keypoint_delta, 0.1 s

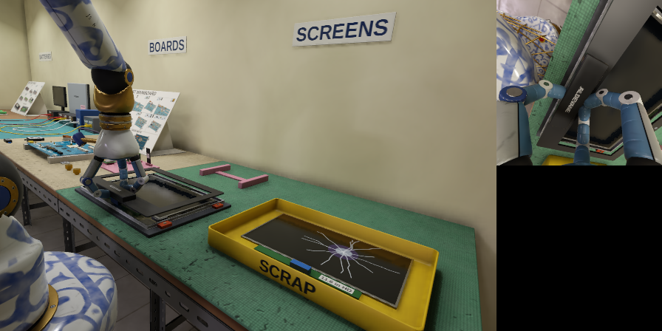R -267 225 574, 0 100 6, 65 -5 76, 21, tips 0 -29 132, 7 12 129, -5 12 128. Base. Camera 247, 2 23 97, 100 -8 0

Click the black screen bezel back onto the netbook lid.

R500497500510500512490501489t500524486i485483481m514483482
